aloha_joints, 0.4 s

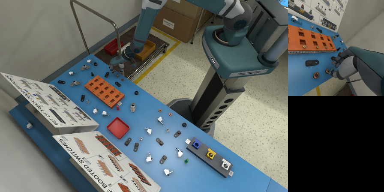R joints 11 59 105 -25 0, 623 -99 49, 7 -1 -100, 98 -20 7, 18, tips 15 31 125, 24 63 125, 6 64 126. Torso joints 857. Base. Camera 579 613 870, -10 -52 -85, -99 15 2
[0.200, 1.038, 1.827, -0.437, 0.002, 0.18, 0.015, 0.031, 0.125, 0.024, 0.063, 0.125, 0.006, 0.064, 0.126, 0.857, 0.000, 0.000, 0.000]

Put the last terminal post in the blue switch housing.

[0.201, 1.061, 1.816, -0.452, 0.005, 0.18, 0.015, 0.031, 0.125, 0.024, 0.063, 0.125, 0.006, 0.063, 0.126, 0.857, 0.000, 0.000, 0.001]
